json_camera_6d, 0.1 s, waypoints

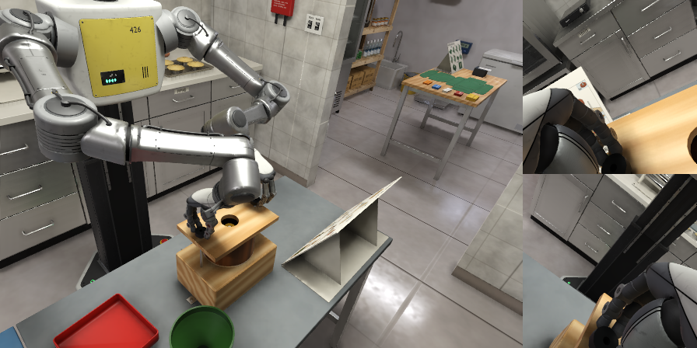R -152 143 846, -10 83 56, -73 -44 52, 24, tips 15 31 134, 27 71 136, 7 72 135, -11 46 60. L -18 71 976, -10 83 55, -88 -34 35, 24, tips 15 -31 134, 26 -71 135, 6 -71 135, -11 -47 60. Base. Camera 865, 10 -83 -56
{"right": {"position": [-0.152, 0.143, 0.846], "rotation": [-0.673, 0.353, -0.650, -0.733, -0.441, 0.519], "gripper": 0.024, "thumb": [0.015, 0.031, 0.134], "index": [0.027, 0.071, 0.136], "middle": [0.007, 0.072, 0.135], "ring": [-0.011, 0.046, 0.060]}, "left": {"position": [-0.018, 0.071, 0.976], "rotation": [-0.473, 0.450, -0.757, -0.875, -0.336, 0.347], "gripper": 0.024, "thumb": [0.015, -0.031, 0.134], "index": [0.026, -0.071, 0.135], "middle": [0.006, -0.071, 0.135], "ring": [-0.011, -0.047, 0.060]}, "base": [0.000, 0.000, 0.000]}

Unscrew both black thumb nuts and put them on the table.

{"right": {"position": [-0.152, 0.139, 0.843], "rotation": [-0.675, 0.352, -0.648, -0.731, -0.443, 0.519], "gripper": 0.010, "thumb": [0.017, 0.052, 0.127], "index": [0.024, 0.059, 0.132], "middle": [0.007, 0.063, 0.131], "ring": [-0.011, 0.046, 0.061]}, "left": {"position": [-0.018, 0.066, 0.972], "rotation": [-0.476, 0.453, -0.754, -0.874, -0.336, 0.349], "gripper": 0.009, "thumb": [0.014, -0.044, 0.130], "index": [0.025, -0.065, 0.134], "middle": [0.006, -0.064, 0.133], "ring": [-0.012, -0.046, 0.060]}, "base": [0.000, 0.000, 0.000]}
